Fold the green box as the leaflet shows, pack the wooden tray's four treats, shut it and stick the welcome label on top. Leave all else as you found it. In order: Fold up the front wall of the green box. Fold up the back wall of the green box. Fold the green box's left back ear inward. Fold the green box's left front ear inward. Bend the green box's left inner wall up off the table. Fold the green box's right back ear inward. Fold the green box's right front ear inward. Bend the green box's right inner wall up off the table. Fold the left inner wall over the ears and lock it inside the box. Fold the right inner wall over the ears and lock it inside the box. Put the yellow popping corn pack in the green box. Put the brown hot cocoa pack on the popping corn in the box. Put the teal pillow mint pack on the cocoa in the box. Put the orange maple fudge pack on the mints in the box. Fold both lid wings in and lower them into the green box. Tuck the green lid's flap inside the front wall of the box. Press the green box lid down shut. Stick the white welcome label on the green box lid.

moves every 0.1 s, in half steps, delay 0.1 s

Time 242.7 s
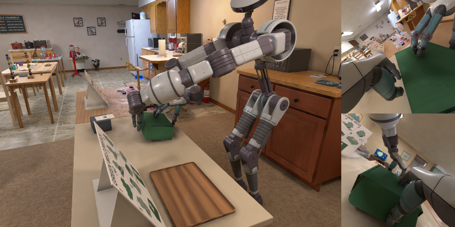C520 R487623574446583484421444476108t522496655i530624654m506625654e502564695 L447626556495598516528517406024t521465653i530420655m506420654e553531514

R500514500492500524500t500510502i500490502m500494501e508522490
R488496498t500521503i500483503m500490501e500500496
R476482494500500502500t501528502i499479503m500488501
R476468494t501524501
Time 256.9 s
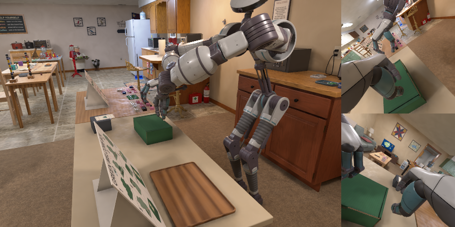C520 R457598596469594488412467467043t521526653i530590655m506590654e501537726 L482604546497600507539507408021t522463653i530422655m506421654e583498484

R392496503490492522500e508506514 L467490436496496498500t500499500i500501500m499500500
R392494503490492522500e506508510 L469492436496498498500t500497500i500503500m500502500
R394492505490492522500e506510508 L467486434494498498500t501493498i500505499m500503499
R394492505490494522500e502512498 L469488436494496496500t500502500i500498500m500501500
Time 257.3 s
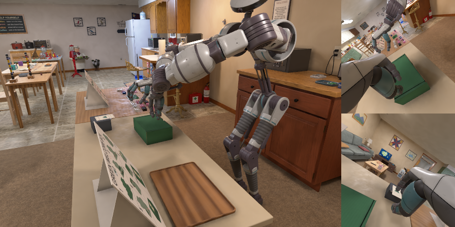C520 R435597596457588481419453465044t521526653i530590655m506590654e501537727 L476602532498600504541504409012t522457652i530427654m506423654e582498485

R394494505490494522500e502516496 L467488436494496498500
R394496503490492520500e502520490 L469490440494496498500
R398512503492492520500e502532484 L481494460
R406528501492494518500e502542476 L492498484
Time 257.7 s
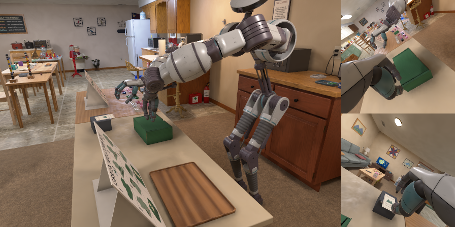C520 R413596596447581473428441464044t521526653i530590655m506590654e502541725 L470600521500600501543501410018t521461653i530423654m506423654e579499487

R434564499494496512500e504556468 L500502500
R462582495e508560468
R486566496e506544478
R496530498
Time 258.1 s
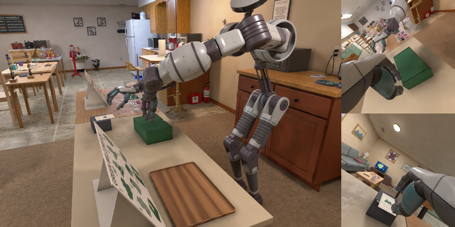C520 R404609596444577470431437464044t521526653i530590655m506590654e502550720 L470600521500600500543500410018t521461653i530423654m506423654e578499487

hold
hold
R502502500
hold
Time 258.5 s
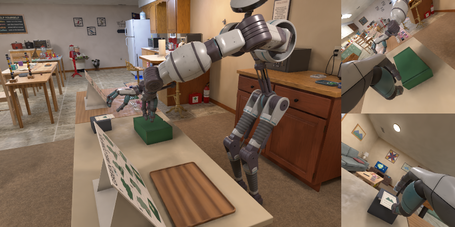C520 R404609596443577470432436465044t521526653i530590655m506590654e502551720 L470600521500600500543500410018t521461653i530423654m506423654e578499487

hold
L498500500
L498500500
hold
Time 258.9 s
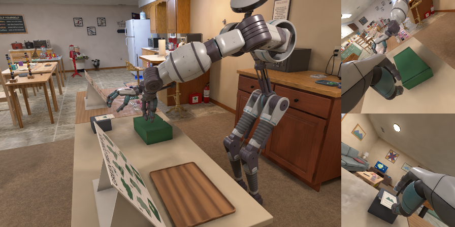C520 R404609596443577470432436465044t521526653i530590655m506590654e502551720 L469600521500600500543500410018t521461653i530423654m506423654e578499488

hold
R496516498
R492530496
R492542494
R490538494
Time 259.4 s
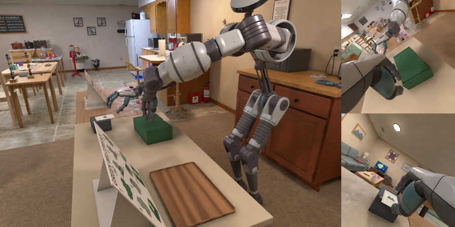C520 R403613595443577470432436465044t521526653i530590655m506590654e503554717 L469600521500600500543500410018t521461653i530423654m506423654e578499488

R492540494e504520480
R490536494e502518478
R484522492e498512478
R480512490e496508478
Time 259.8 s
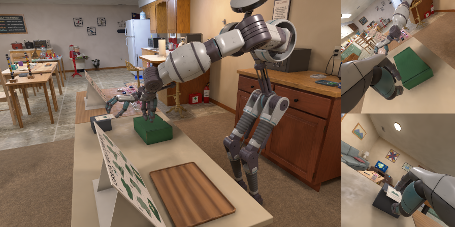C520 R401620594443577470432436465044t521526653i530590655m506590654e503558713 L469600521500600500543500410018t521461653i530423654m506423654e578499488

R474500486e494502474
R476496486t500501500i500497500m500498500e494500474
R486500494t500505500i500494500m500495500e496500486
Ri500494500
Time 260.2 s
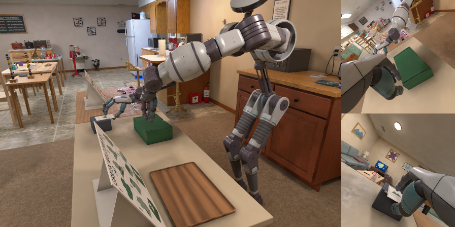C520 R396621592443577470432436465042t521526653i530588655m506589654e502558709 L469600521500600500543500410018t521461653i530423654m506423654e578499488

R502498502t500504500i500494500m500495500
R504496502t500504500i500494500m500495500
R504496502i500494500m500495500
R504498502t500504500i500493500m500495500
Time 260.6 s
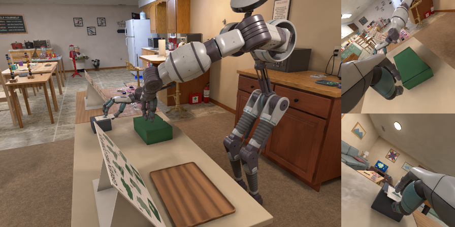C520 R396621592443577470432436465029t522532653i529580655m506582654e502558709 L469600521500600500543500410018t521461653i530423654m506423654e578499488

R504498502t500504500i500493500m500495500
Rt500504500i500493499m500495500
R502498502t500504500i500493499m500495500
R502498502t500504500i500494500m500495500
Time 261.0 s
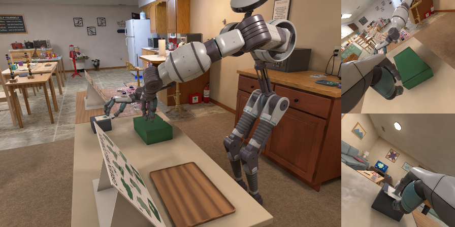C520 R397621592443577470432436465017t522536653i529571655m506576655e502558710 L469600521500600500543500410018t521461653i530423654m506423654e578499488

R504498502t500505500m500495500
R504498502t499505500i500496500m500495500
R504498502t499505500i500498500m500495500
R504498502t500505500m500495500
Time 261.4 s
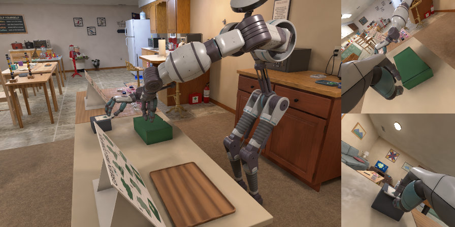C520 R398620592443577470432436465006t522542653i530567655m506569655e503558711 L469600521500600500543500410018t521461653i530423654m506423654e578499488

Rt500505500m500496500
R504498502t500506500m500499500
Rt500506500m500500499
Rt500504499i500494498m500496498
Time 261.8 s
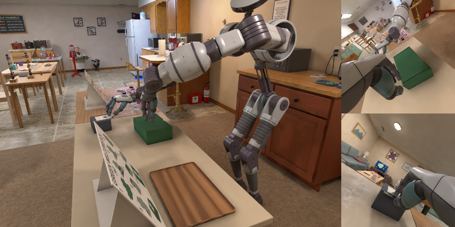C520 R398619593443577470432436465001t521546654i530568656m506568656e503558712 L469600521500600500543500410018t521461653i530423654m506423654e578499488

Rt501509496i500489496m500492496
Rt502515494i500485494m501490496
Rt502516494i499485494
hold
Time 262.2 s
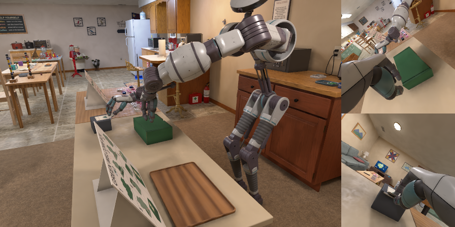C520 R398619593443577470432436465000t522548653i531566655m506567655e503558712 L469600521500600500543500410018t521461653i530423654m506423654e578499488

hold
R496488498
R490474494
R486462492500500500500e488474494
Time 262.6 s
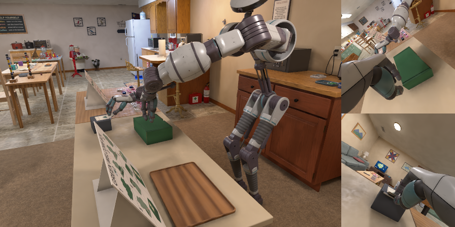C520 R397618592443577470432436465000t522549652i529565655m506566655e502557711 L469600521500600500543500410018t521461653i530423654m506423654e578499488

R486460492e488470496
R486460494
R486462494
R488460494
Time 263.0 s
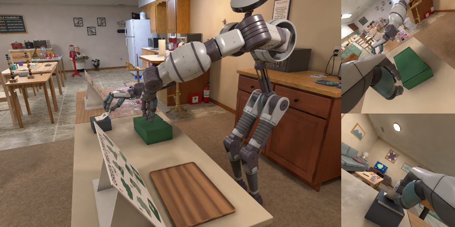C520 R394610591443577470432436465000t522550652i529565655m506565655e500551711 L469600521500600500543500410018t521461653i530423654m506423654e578499488

R488460492
R490460494
R494460496e490470502
R496458500
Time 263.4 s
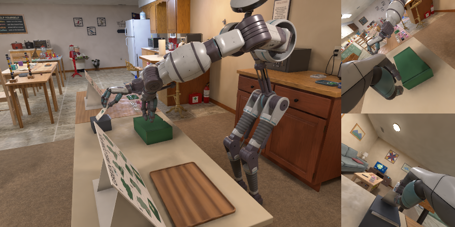C520 R392602590443577470432436465000t522550652i529565655m506565655e498547710 L469600521500600500543500410018t521461653i530423654m506423654e578499488

R500458500
R500458500
R500460500
R500476500
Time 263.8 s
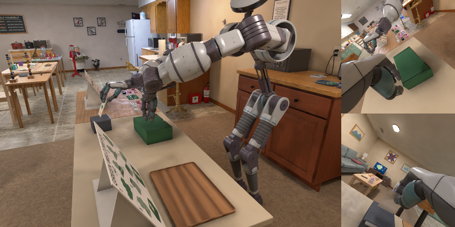C520 R392594590443577470432436465000t522550652i529565655m506565655e497542712 L469600521500600500543500410018t521461653i530423654m506423654e578499488

hold
R500502500
hold
hold
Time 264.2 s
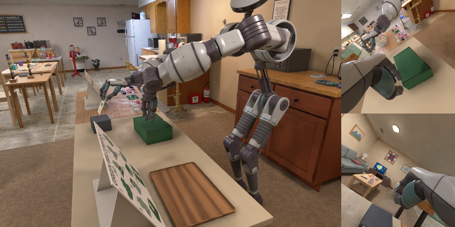C520 R392592590443577470432436465000t522550652i529565655m506565655e497541712 L469600521500600500543500410018t521461653i530423654m506423654e578499488

hold
R544498487e502496508
R586494471500502500500e504498514
R613492461e504502514
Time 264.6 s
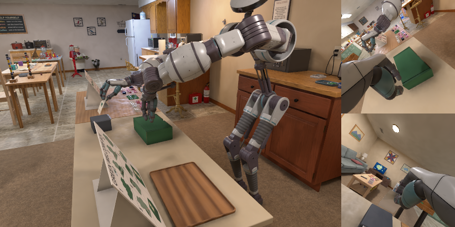C520 R397592588443577470432436465000t522550652i529565655m506565655e497541714 L469600521500600500543500410018t521461653i530423654m506423654e578499488

R614494464e504508508
R614496464500502500500e504510502
R612494463e502510496
R613496461e500512488
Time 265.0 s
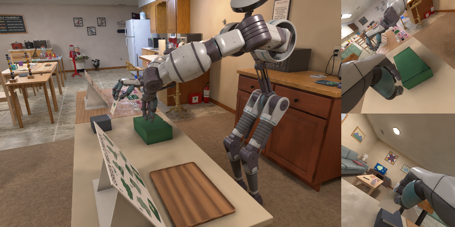C520 R419590581442576471432435466000t522550652i529565655m506565655e498542715 L469600521500600500543500410018t521461653i530423654m506423654e578499488

R613494461502502500500e498514484
R613494461e498516476
R615496462e498518472
R612494463e498518466
